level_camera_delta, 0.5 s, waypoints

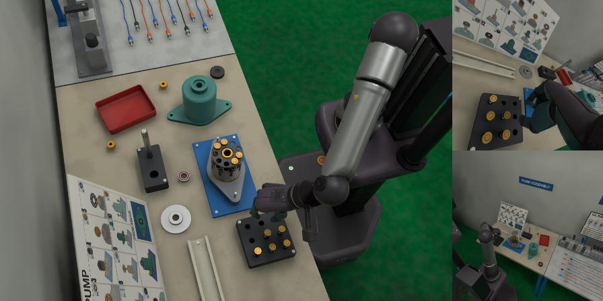R 147 1053 394, -1 100 1, -98 -1 20, 13, tips 15 27 124, 15 67 125, 7 43 74, -10 40 66, -22 39 60. Base. Camera 2022, 4 87 49, 100 -4 0

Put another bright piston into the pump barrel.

R510532477500501500501t500500500i500500500m500500500r499500500l500500500 B500500500
